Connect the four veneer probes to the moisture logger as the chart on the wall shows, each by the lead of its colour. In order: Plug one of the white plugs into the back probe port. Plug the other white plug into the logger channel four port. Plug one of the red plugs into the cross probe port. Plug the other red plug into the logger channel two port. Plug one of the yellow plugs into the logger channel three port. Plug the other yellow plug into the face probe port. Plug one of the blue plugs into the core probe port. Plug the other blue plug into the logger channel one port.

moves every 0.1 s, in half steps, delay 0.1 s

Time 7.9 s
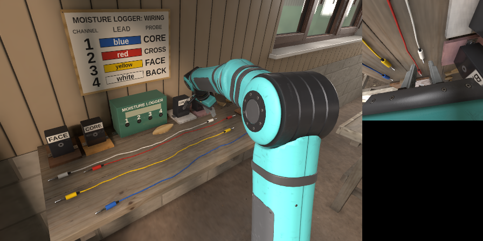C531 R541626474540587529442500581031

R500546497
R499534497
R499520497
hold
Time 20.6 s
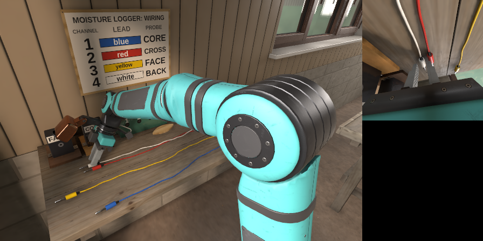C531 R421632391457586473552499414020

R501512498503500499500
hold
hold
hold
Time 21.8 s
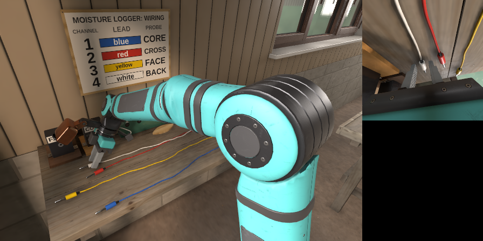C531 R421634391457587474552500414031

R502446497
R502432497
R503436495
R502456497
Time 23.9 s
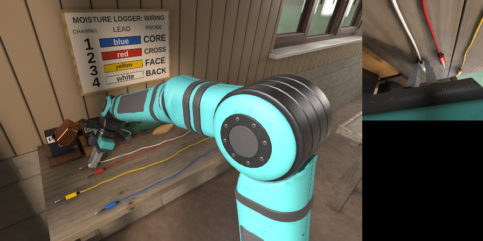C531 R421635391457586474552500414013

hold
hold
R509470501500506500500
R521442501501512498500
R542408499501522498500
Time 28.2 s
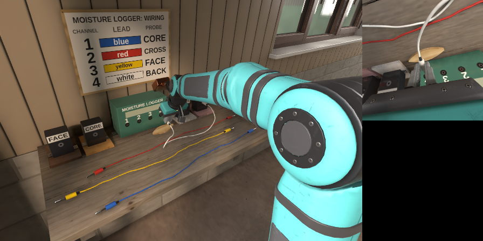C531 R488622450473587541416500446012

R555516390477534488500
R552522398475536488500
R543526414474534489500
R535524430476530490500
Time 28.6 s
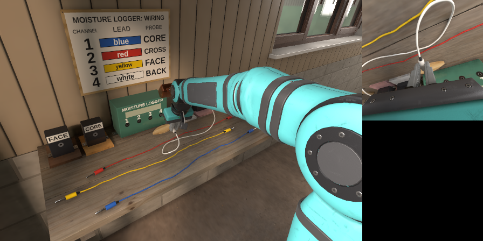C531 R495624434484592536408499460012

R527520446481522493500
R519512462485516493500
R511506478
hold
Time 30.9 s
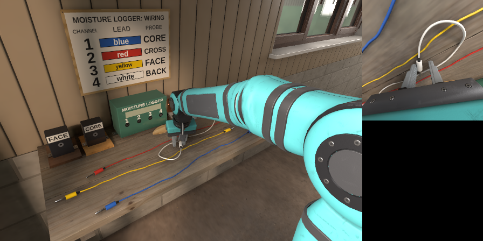C531 R500634423494597525403500475031

hold
R502498499508506502497
R504500499515512504494
R507500498523516506500
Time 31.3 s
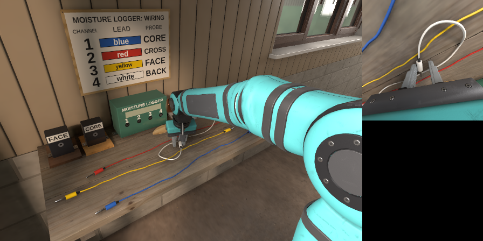C531 R500634423494597525403500475027

R507500497527520506500
R509500498529520506500
R506500499529520505496
R506500499526516504500
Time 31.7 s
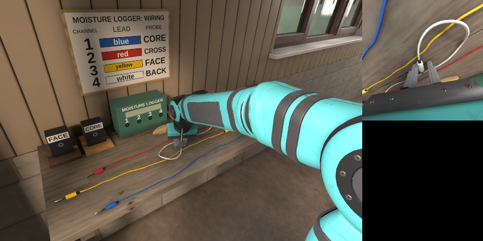C531 R501635423494592538401500485025

R504500499520512503500
hold
hold
hold
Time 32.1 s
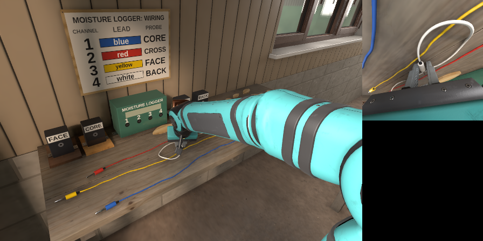C531 R502635423496587549400499492021

R502498498500500500479
hold
hold
hold
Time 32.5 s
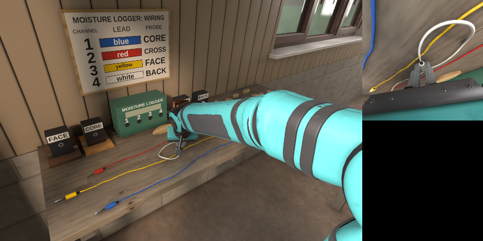C531 R502635423496587550400499492013

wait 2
R498472506500494500500
R495442516500488500500
R487406533502476500500
R481388550502466500500
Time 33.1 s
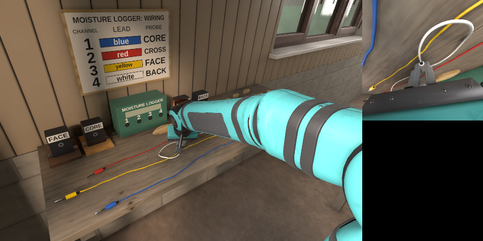C531 R502632424495587549400500490013

R471406569502458500500
R463438583500454500500
R455478588500452500500
R449506587502454501500
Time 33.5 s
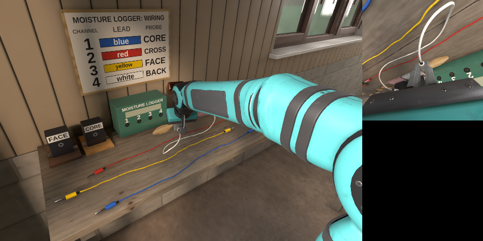C531 R498618433486587548404500471013

R449522579502458501500
R450526572502464501500
R458520559502474501500
R467512546
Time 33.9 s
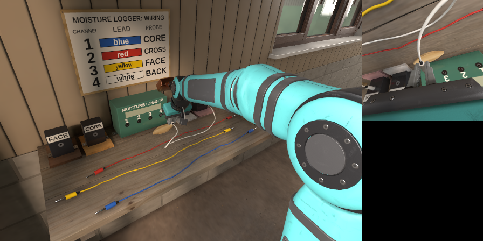C531 R491620446476587543413501450013

R480502528
hold
R497498505
hold
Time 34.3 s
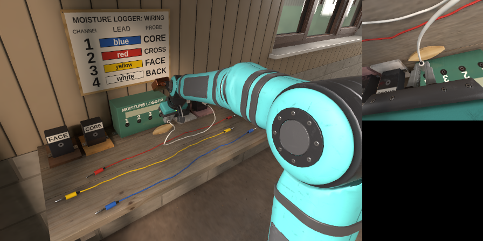C531 R486622452472586542417500444013

R500498500
hold
R500496500500498500500
R496496507
R490496515502496501500
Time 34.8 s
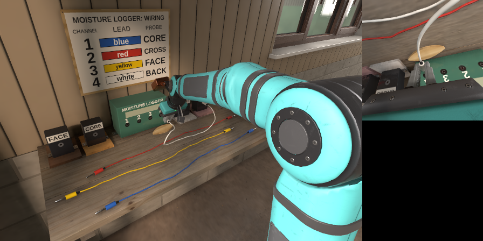C531 R486622452472586542417500444013

R485496522
R483496525
R483496525501500503500
R483498525
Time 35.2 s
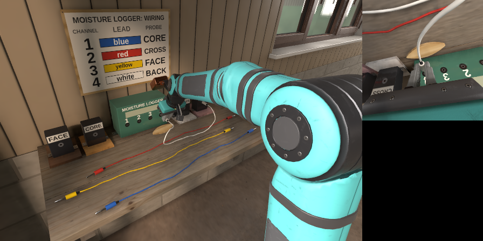C531 R484622455471586542418500443013

R482498526
R481498528
R481498528
R481498528
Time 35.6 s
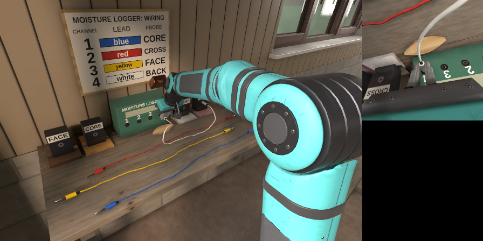C531 R482622459471586541418499443013

R484498523
hold
hold
hold
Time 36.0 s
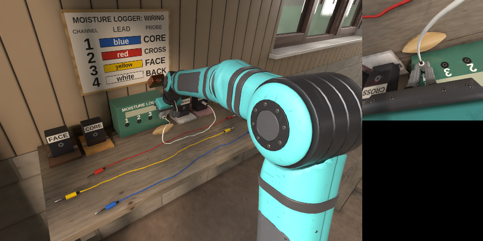C531 R481622461471587540418499443013

R498496503
R502496497
R503496495
R503496495
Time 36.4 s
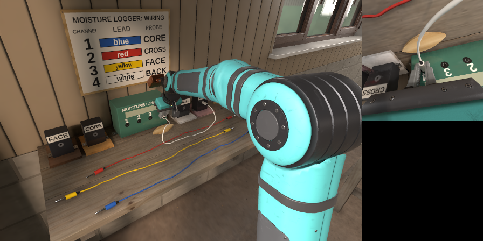C531 R481622461471587541418499443013

hold
hold
R503496495502500501518
hold
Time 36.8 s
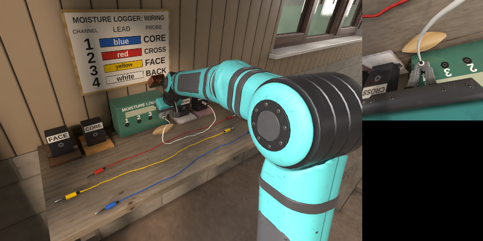C531 R481622461471586542418500443013

hold
R501496498
hold
hold
hold
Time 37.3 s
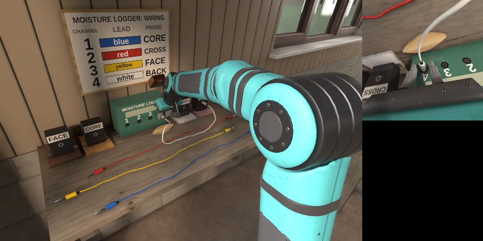C531 R481621460470586542418500443031

R507470490500502500500
R519446484500506500500
R543428486500518500500
R569432494500532500500
R589456510498544499500
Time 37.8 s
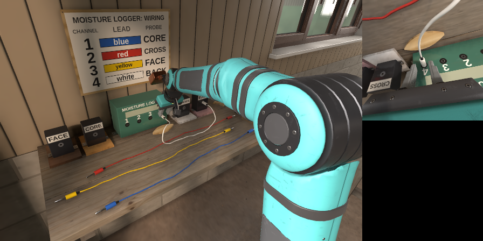C531 R483616459472586543416500446031

R601480522498550499500
R603496531501552498500
R605504534501552498500
R604506535501554498500
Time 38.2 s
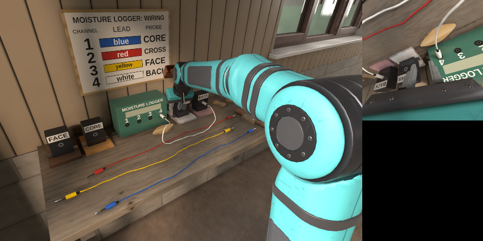C531 R497611461482586548406499467031

R605506533501554498500
R603506533500554498500
R605506534500554498500
R604506534500554498500
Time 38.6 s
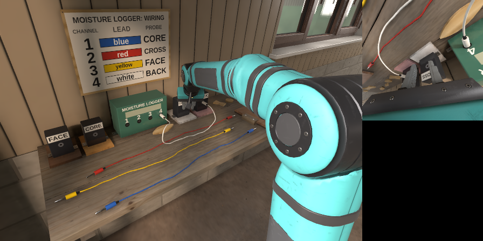C531 R513612467497586550400499494031

R606508535500554498500
R605508533500554498500
R604508532500554498500
R606508531500554498500
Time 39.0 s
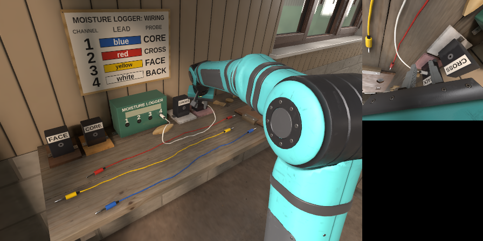C531 R528614472511586549402499522031

R604508533499554498500
R605512533499554498500
R603512531499554498500
R599520530499554498500
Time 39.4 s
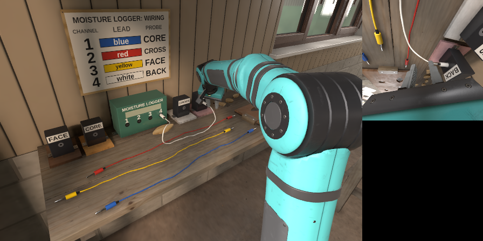C531 R544615477524587544413500549031

R594526527500554500500
R585534523500550500500
R572536519500544497500
R554530514500534497500
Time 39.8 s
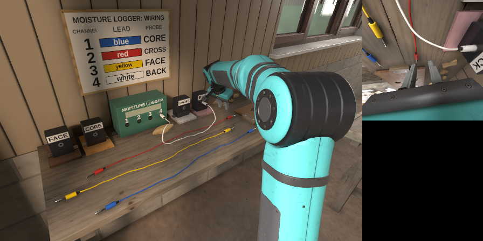C531 R559619482535587535430500571031

R539524507500524497500
hold
hold
hold
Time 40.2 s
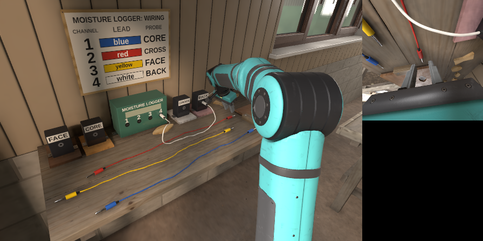C531 R566624484540587529441500581031

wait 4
R498496499
hold
hold
R500514497500502500500
R500534497500504500500
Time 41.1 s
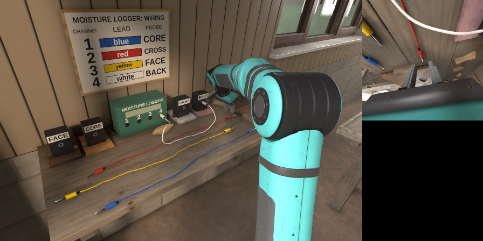C531 R566624484541587529442500582031

R500550497500506500500
R500556497
R499546497
R499534497502502501500
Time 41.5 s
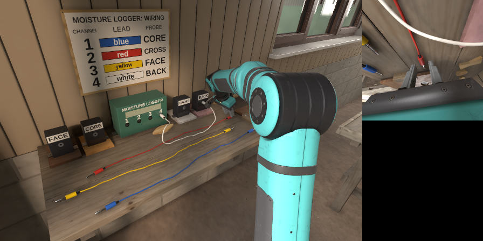C531 R566631484542587528444500583031

R499520497
hold
hold
R501498498500500500469
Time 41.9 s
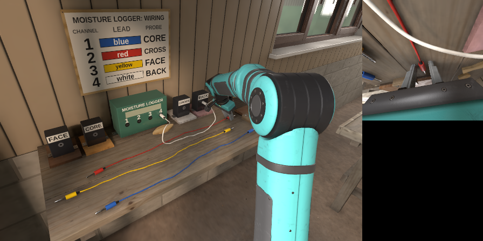C531 R566635484541587528445500583031

hold
hold
hold
hold
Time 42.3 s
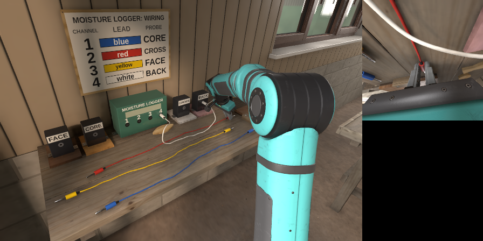C531 R567635484541587528445500583012

hold
R498468499500494500500
R497436498500488500500
R495402497500478500500
R490388493502468501500
R486400489503458500500
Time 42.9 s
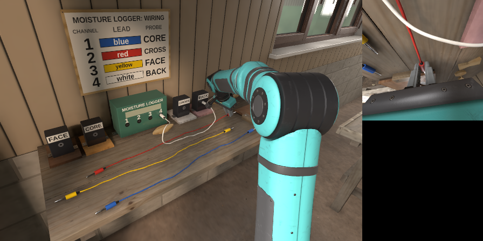C531 R566628484540587529441500580012

R478426485503450500500
R475450483501448499500
R473464481500446500500
R473468481500446500500
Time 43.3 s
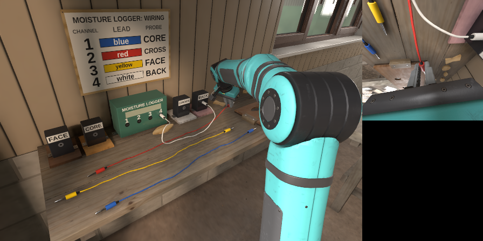C531 R564616482532586538423500564012

R473468480501446502500
R470472478501446502500
R465476476501446502500
R457482471501446502500
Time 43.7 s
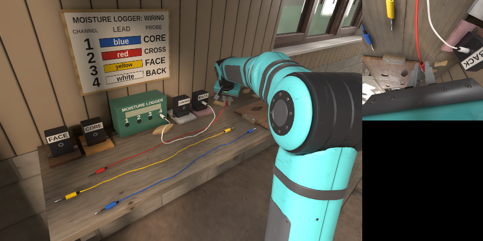C531 R560611479520587546408500540012

R449488465500446500500
R441496458500446500500
R431504452500446500500
R425510447500446502500
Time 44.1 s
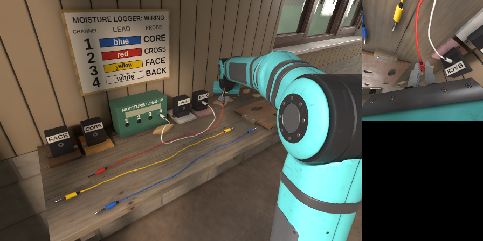C531 R553609475506587550401500512012

R419512444500446502500
R419514442500446502500
R417514442500446502500
R416518446500446502500
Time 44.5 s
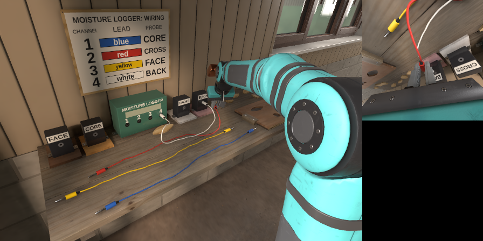C531 R541611467492586550401500484012

R415520453500448502500
R412528479499452502500
R413536509499458502500
R419542541499468502500
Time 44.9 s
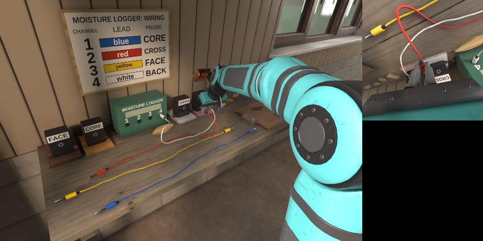C531 R528614460479586546410500457012

R428540561499478502500
R447526561500486500500
R462514549
R477504531
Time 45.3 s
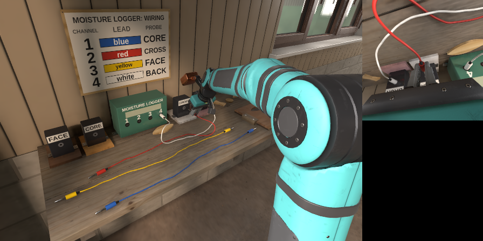C531 R517621467472587541417500445012

hold
hold
hold
hold
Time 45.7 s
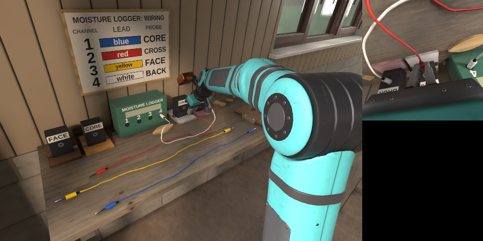C531 R514622471472587541418500443012

R495496507502500501500
R490496515
R485498521503502502500
R483498525
R483498525
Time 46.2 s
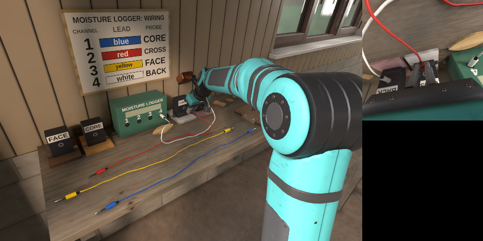C531 R513621473471586542418500443012

R480498525
R480498525
R479498527
R480498525
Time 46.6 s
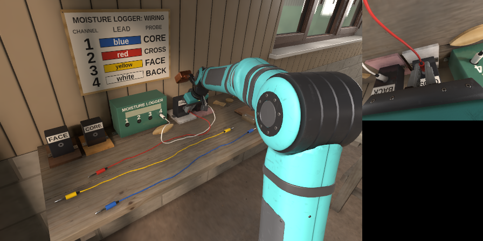C531 R510622477471586542417500444012

R479498527502500501500
R483498522
hold
hold
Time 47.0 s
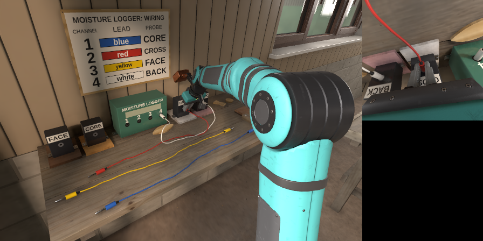C531 R509622480472587541417500444012

hold
hold
hold
R499496502
R502496497
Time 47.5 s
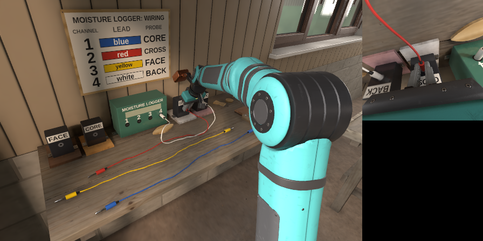C531 R508622480472587541417500444012

R503496495
R502496494
hold
hold
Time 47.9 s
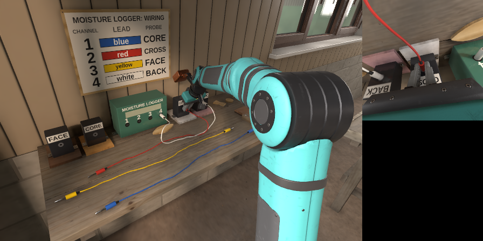C531 R508622480471586542417500444012

R501496496500500500518
hold
hold
hold
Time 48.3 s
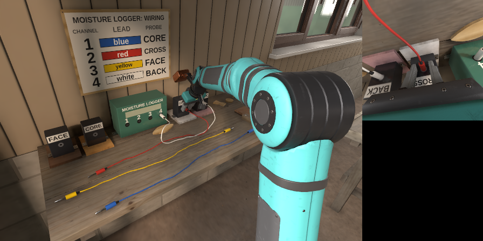C531 R509622480471586543417500444030

hold
hold
R505468486500498500500
R505442472500494500500
R489426444500482500500
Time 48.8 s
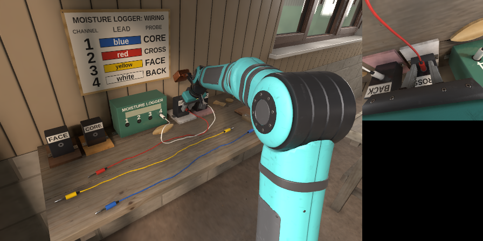C531 R509620479471586542417500443030

R465434420500468500500
R438458404500456500500
R421480397500448500500
R411494395500446500500
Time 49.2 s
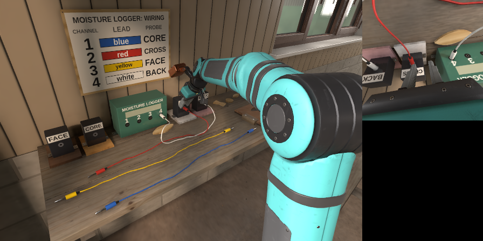C531 R504611468465586537427500431030

R406502393500444500500
R405506392499444498500
R406506393499444498500
R406508391497444499500
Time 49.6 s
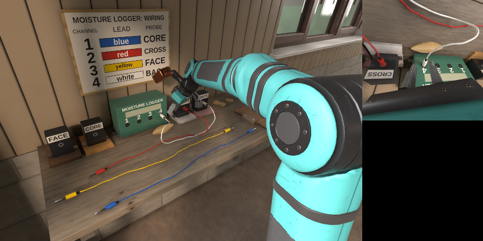C531 R490611452456586526450501413030

R406506391498444501500
R407506392498444501500
R406506391498444501500
R408506393498444501500
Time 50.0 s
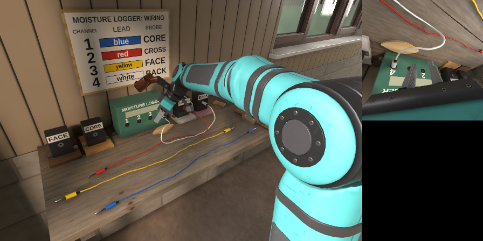C531 R476613436451587512477501403030

R407506392498444500500
R408506392498444500500
R406506390498442500500
R409506392498444502500
